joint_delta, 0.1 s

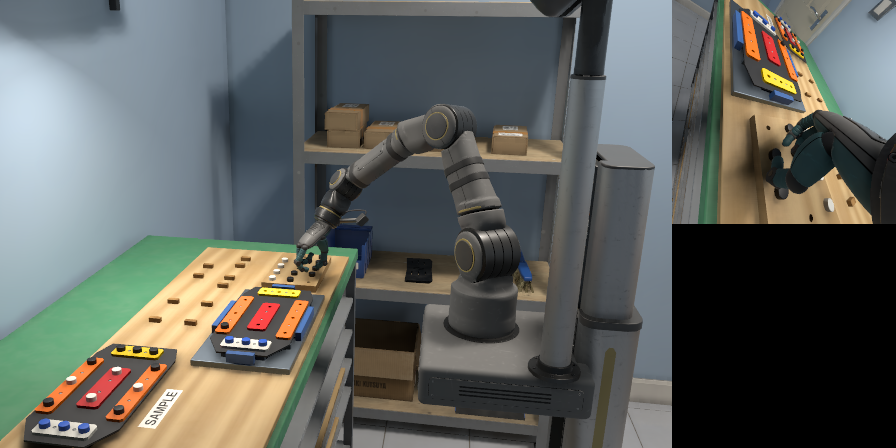R joints 57 25 22 105 36 52 -104, 439 -161 39, 0 0 -100, 71 70 0, 9, tips 15 24 91, 15 55 92, 5 36 62. Torso joints 496. Base. Camera 155 1283 608, 15 -94 -30, -99 -16 1

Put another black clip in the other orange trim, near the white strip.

R500513500505503485488501t500500500i500499500m500500500 B500500500
